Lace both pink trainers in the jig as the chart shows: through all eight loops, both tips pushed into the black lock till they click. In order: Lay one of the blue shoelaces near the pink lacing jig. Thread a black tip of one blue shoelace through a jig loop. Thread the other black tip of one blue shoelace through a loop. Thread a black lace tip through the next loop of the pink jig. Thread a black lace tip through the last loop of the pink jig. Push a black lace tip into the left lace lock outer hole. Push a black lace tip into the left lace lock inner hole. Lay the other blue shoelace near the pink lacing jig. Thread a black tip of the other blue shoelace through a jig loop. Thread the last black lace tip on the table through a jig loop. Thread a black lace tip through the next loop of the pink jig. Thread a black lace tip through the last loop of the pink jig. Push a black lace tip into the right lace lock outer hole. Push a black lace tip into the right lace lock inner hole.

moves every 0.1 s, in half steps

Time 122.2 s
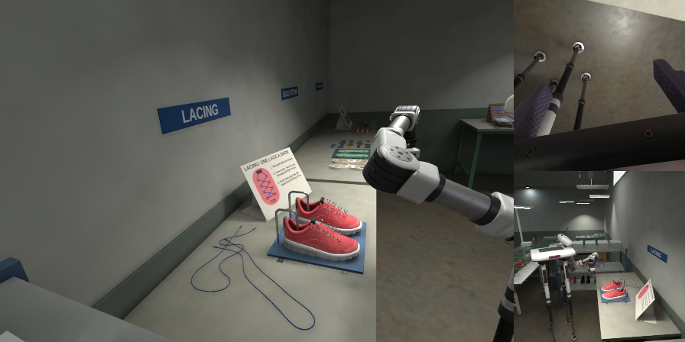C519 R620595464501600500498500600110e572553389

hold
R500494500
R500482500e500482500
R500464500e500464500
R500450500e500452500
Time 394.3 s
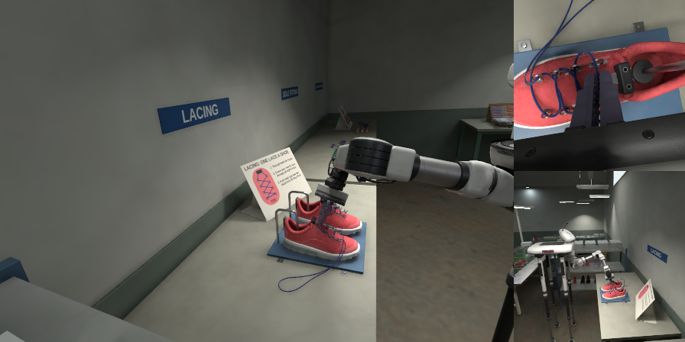C519 R550627462457585469412470538004e563548395

R503506508
R504508514502500500500
R502510516
R502510516
R504510514
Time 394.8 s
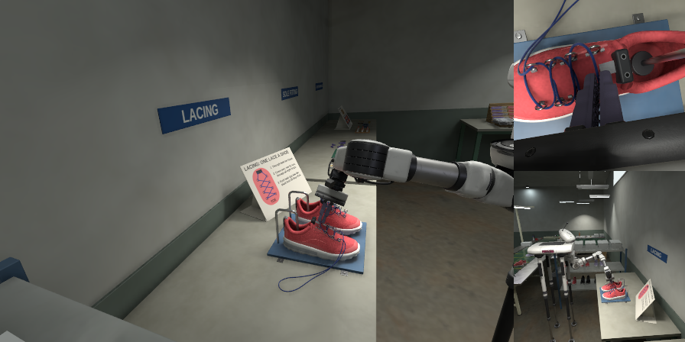C519 R551629466457585470412469537004e562550398

R501506508
R501502504
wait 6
R500500500500500500510
R500500500500500500508
hold
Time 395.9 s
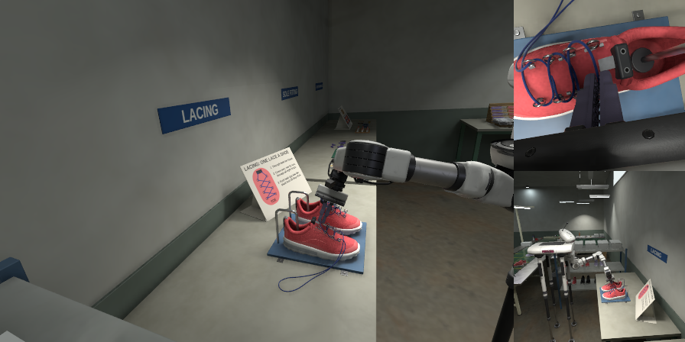C519 R551630467457585470412469537004e562550399

hold
R500498500
R504490501
R507486505
R507484505
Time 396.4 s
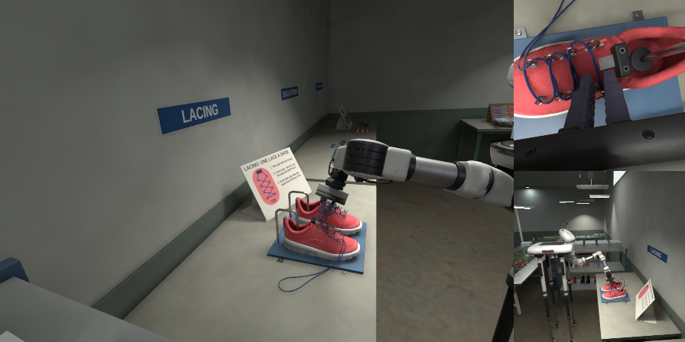C519 R552628467457585470412469537012e563549399

R507488503
R504494501
hold
hold
R503504510504504501500
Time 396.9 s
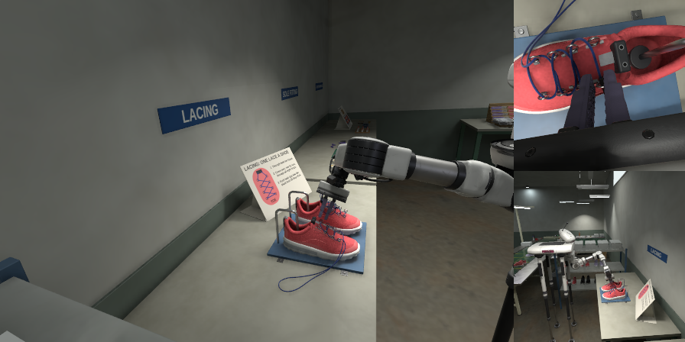C519 R553627468457585471413469537012e563549400

R507508521506510501500
R508514529508514501500
R506518527508514501500
R500522516506508501500
R492522503504504501500
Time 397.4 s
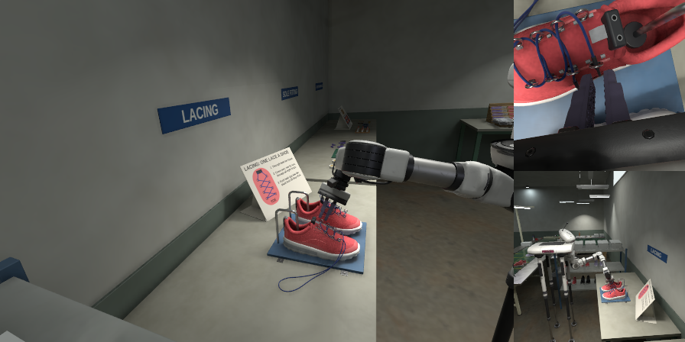C519 R554631473454587480417466543012e562551401

R489518496
R491514495
hold
hold
hold
R500500498500500500488
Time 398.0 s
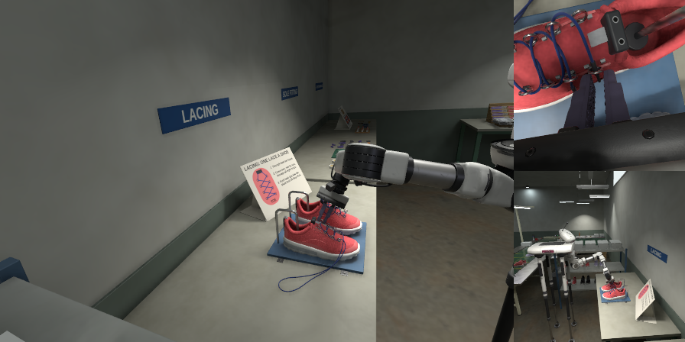C519 R552633473454587481417465544012e562552400

hold
hold
hold
hold
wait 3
R503506508
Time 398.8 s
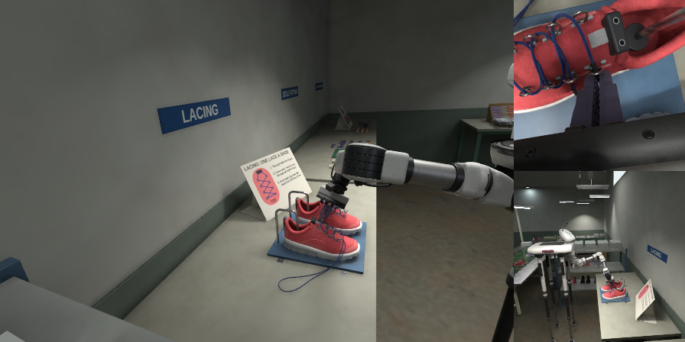C519 R552633472454587481417465544004e562552400

R508512515498500498500
R509520519492502499500
R509526519486502502500
R507530519484502502500
R507530517484504502500
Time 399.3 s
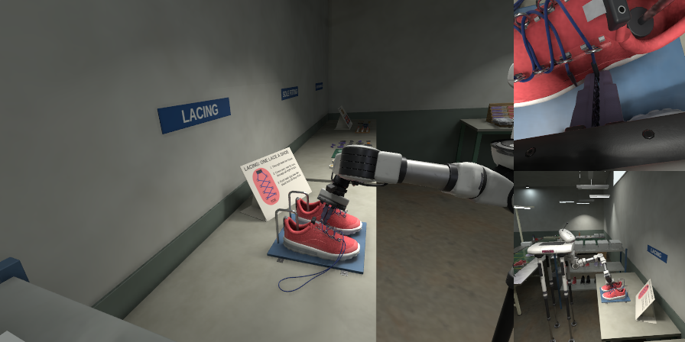C519 R554639477453584474418469547004e563556410

R506528513486504502500
R504524512488502502510
R501514508492502501508
hold
hold
